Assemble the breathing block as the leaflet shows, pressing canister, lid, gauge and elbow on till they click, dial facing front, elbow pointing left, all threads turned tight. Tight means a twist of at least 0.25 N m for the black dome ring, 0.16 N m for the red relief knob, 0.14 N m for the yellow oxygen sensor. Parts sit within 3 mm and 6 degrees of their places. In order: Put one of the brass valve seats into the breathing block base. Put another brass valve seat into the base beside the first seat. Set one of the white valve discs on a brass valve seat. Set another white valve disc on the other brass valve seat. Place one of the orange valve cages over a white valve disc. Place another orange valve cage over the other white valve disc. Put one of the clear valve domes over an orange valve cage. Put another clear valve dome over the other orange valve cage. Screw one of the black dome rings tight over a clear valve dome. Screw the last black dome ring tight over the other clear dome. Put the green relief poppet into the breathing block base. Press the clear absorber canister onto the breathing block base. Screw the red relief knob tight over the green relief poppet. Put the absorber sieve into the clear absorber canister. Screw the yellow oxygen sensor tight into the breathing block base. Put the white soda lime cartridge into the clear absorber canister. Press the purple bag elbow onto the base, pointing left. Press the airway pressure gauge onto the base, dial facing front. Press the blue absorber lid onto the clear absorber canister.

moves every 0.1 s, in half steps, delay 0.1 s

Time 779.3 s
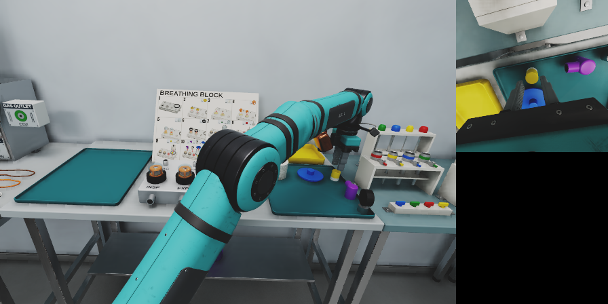C524 R606595433500600500502500400034

R500534498
R500532498
R498522498
hold
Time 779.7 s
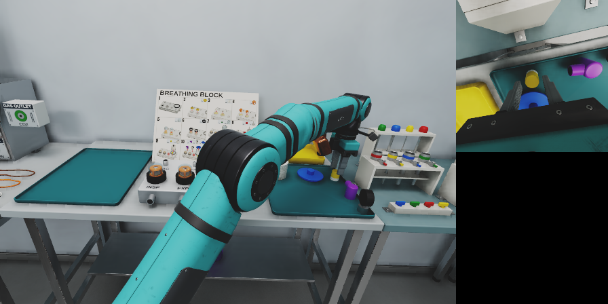C524 R606600433500600500502500400043

hold
hold
hold
R500496496500500500460
R500496496500500500460
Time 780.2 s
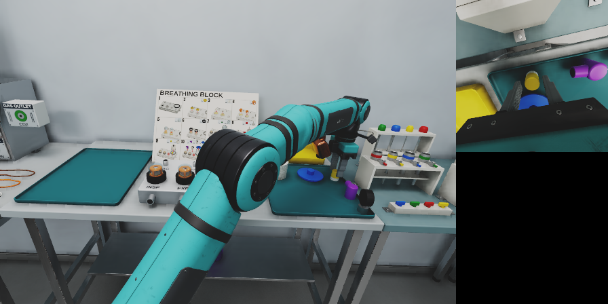C524 R606601433500600500502500400043

R500496496500500500461
hold
R494480498
R488448494500498500500
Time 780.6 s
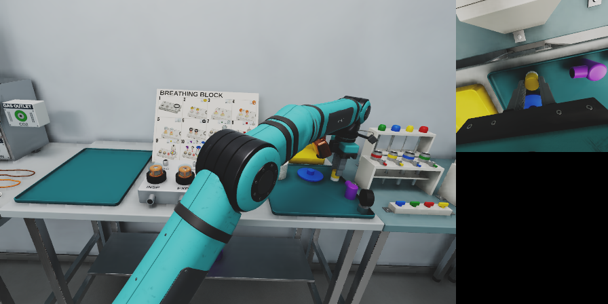C524 R606601433500600500502500400026

R466416485500492500500
R435396473500484500500
R399402459502474500500
R371424449500468500500
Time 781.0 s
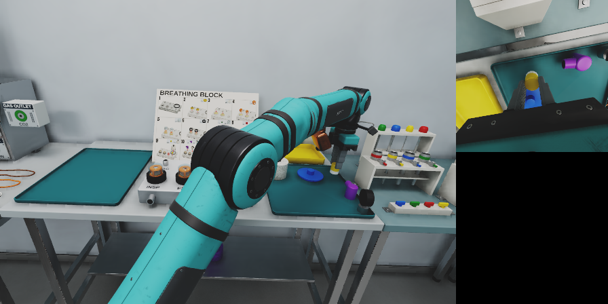C524 R602591431500600500506500400026

R353452442500464500500
R343476440500462500500
R341488437500460502500
R338494437500460502500
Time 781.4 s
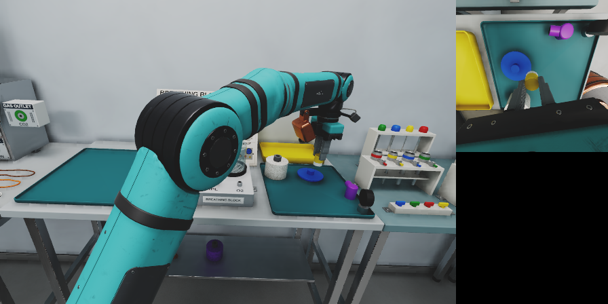C524 R580582423501600500524500403025

R340496436499460502500
R338496435500460500500
R341496435500460500500
R339496436500460500500
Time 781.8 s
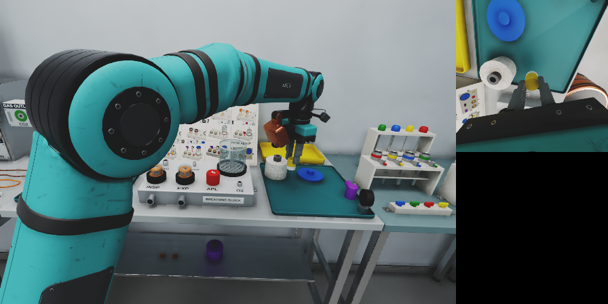C524 R554582413500600500545500411025

R345500437499462502500
R349502441499462502500
R369508448499468502500
R398512457500474503500
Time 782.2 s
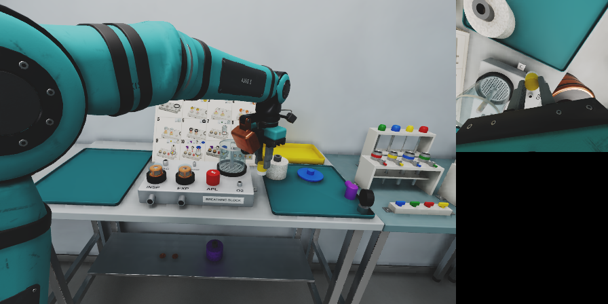C524 R529582403501600500564500423025

R434514472500484503500
R464510485
R485504493500496500500
hold
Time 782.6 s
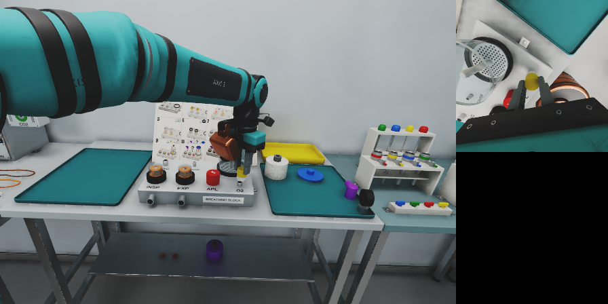C524 R516584398500600500572500431025

hold
hold
R499502499
R499510499
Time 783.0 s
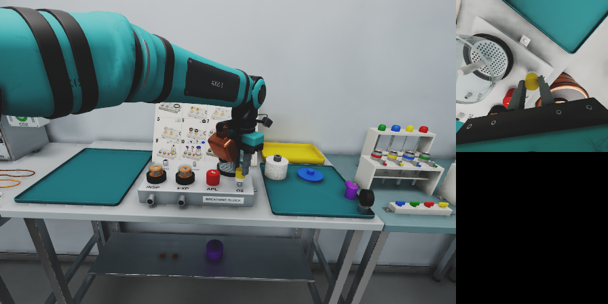C524 R515585398500600500573500432025

R497516497
R499520496
hold
hold
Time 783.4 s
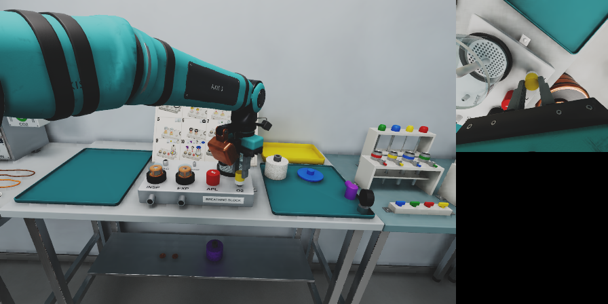C524 R515588398500600500573500432026

R499500499
hold
hold
R499500499500546500500
R499500499500594500500
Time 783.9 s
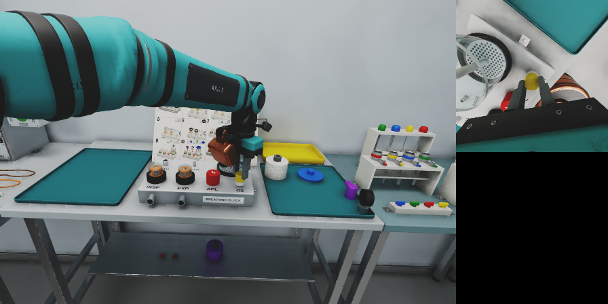C524 R515588398500600500573500431025

R499500499500632500500
R498500499500646500500
R499500497500648500500
R499500498500650500500
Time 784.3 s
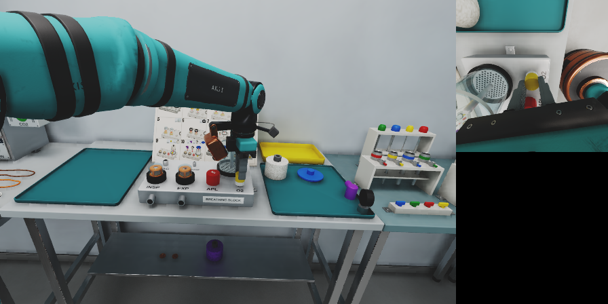C524 R515588398500600500513500401025

R498500498500650500500
R499500496500652500500
R498500496500652500500
R498500497500652500500
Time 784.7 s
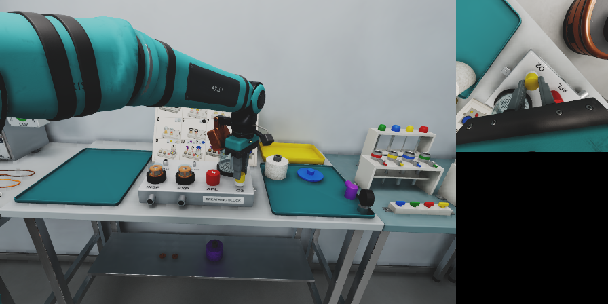C524 R515588398500600500435500424025

R498500496500650500500
R498500496500650500500
R497500497500650500500
R499500496500652500500
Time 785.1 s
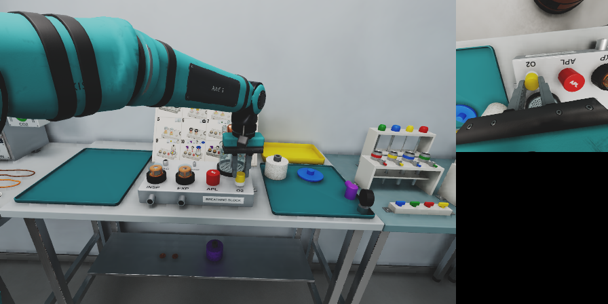C524 R515588398500600500400500496025

R498500496500652500500
R497500497500652500500
R498500496500650500500
R497500497500650500500
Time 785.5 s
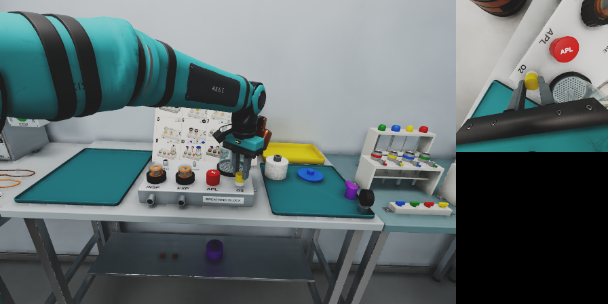C524 R515588398500600500430500572025

R497500498500650500500
R497500496500652500500
R497500497500652500500
R496500498500652500500
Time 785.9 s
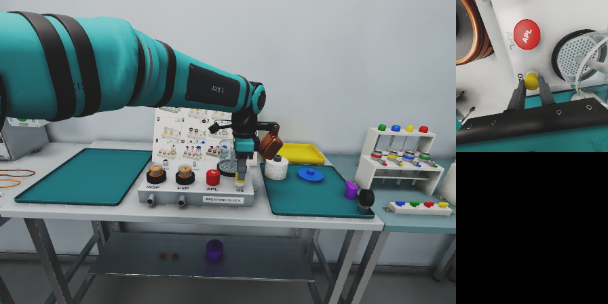C524 R515588398500600500506500600025

R497500496500650500500
R497500497501650502500
R496500498501650502500
R497500497501652501500
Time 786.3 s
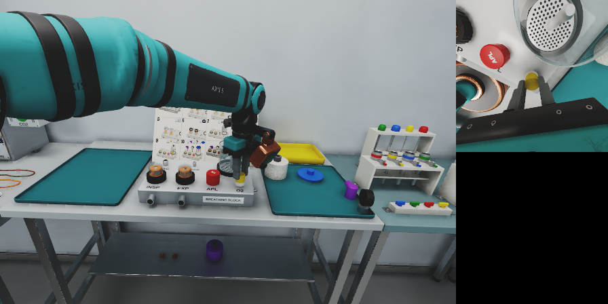C524 R515588398500600500578500562025

R497500498500652500500
R496500499500644500500
R498500498500604500500
R498500498500560500500
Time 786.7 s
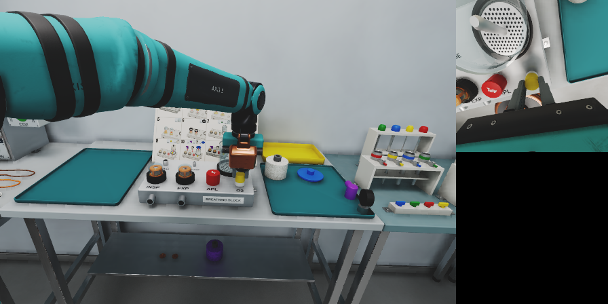C524 R515588398500600500599500486025

hold
hold
hold
hold
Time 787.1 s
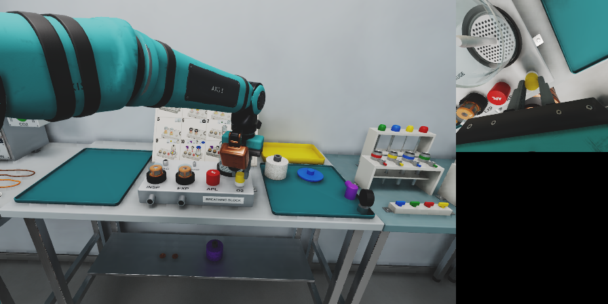C524 R515588398500600500595500469025

R497500499500500500512
hold
hold
hold
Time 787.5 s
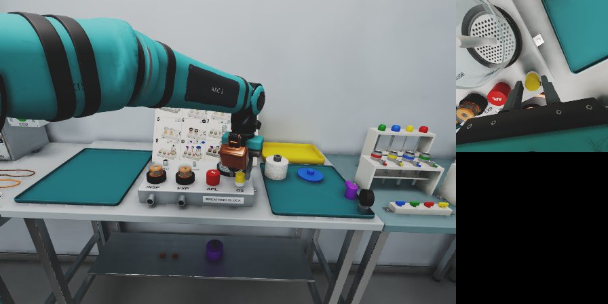C524 R515589398500600500595500469037

R499496498500476500500
R499496498500432500500
R500496500500392500500
R500496498500366500500
R500496498500356500500
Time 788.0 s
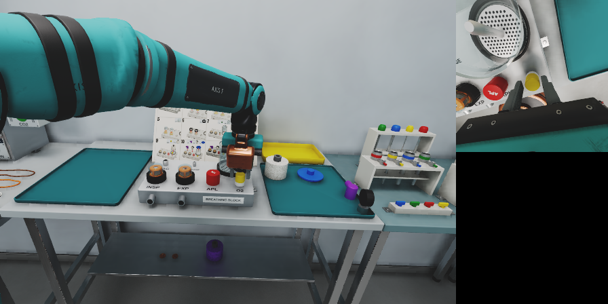C524 R515589398500600500600500497037

R500496498500354500500
R499496497500354500500
R499498497500354500500
R499498499500354500500
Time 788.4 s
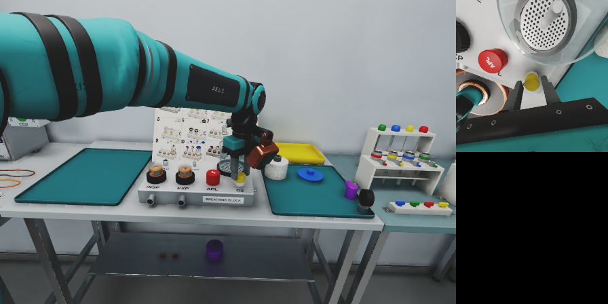C524 R515588398500600500572500570037

R499496498502352499500
R499496498502352499500
R499496496502352500500
R498496496500354500500
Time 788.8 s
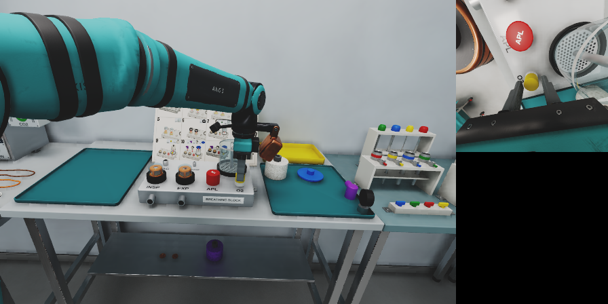C524 R515588398500600500497500600037

R499496498500354500500
R498496499500354500500
R498496499500354500500
R499496499500354500500
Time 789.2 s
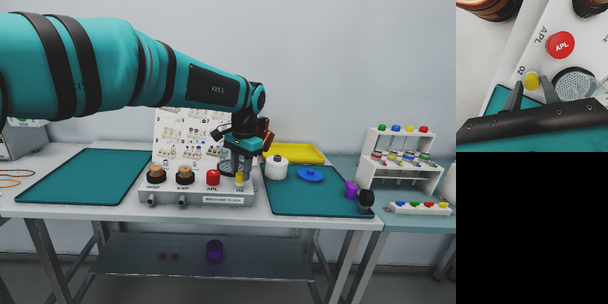C524 R515588398500600500425500567037

R499496498500352500500
R499496498500352500500
R500496496500352500500
R500496496500354500500
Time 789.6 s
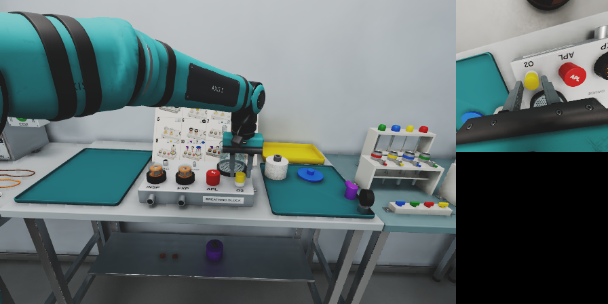C524 R515588398500600500400500491037

R499496498500354500500
R499496497500378500500
R498498499500422500500
R499498498500462500500
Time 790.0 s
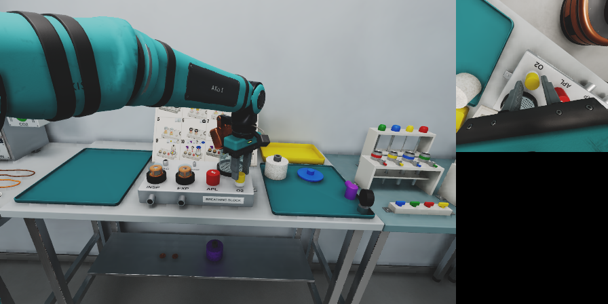C524 R515588398500600500437500422037

hold
hold
hold
R498496497500500500462
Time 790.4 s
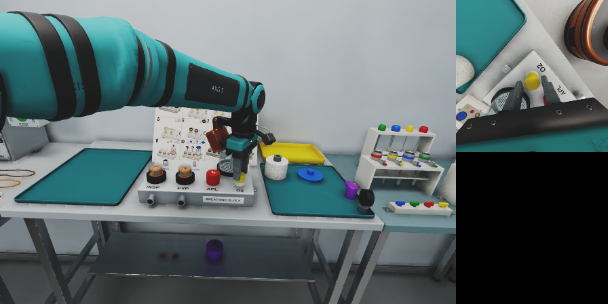C524 R515588398500600500451500413037

hold
hold
hold
R499496498500508500500
